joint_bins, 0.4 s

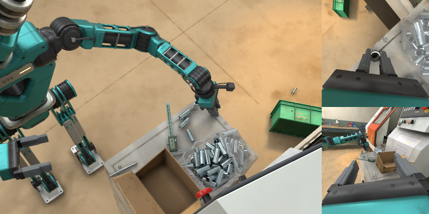R joints 19 21 -8 142 -105 67 -29, 358 -35 272, 36 93 -7, 90 -33 28, 94. L joints 22 58 -5 86 -136 86 35, 482 555 42, 33 25 -91, 61 -80 0, 26. Torso joints 166. Camera 832 -23 1245, -35 31 -88, 61 79 3

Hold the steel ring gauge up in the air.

128 124 121 126 120 126 129 152 131 129 128 129 129 132 128 0 128
